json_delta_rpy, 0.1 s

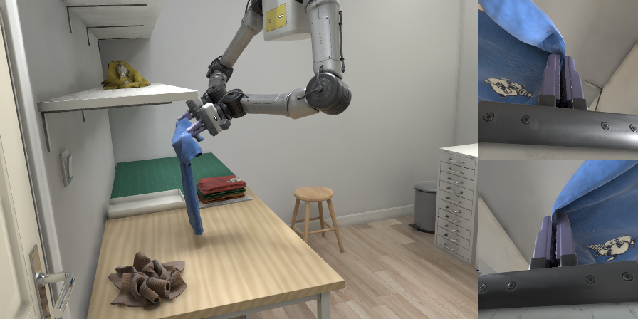R 437 -140 409, 89 0 -45, -45 0 -89, 3. L 439 126 397, 89 0 -45, 45 0 89, 3. Base. Camera 604 1384 576, -24 -95 -22, -96 26 -6

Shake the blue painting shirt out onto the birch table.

{"right": {"position": {"x": 12.8, "y": -0.8, "z": -3.2}, "rotation": {"roll": 0.1, "pitch": -2.0, "yaw": 0.0}, "grip": 0.00}, "left": {"position": {"x": 13.2, "y": 0.6, "z": -4.6}, "rotation": {"roll": 0.1, "pitch": -1.9, "yaw": 0.0}, "grip": 0.00}}
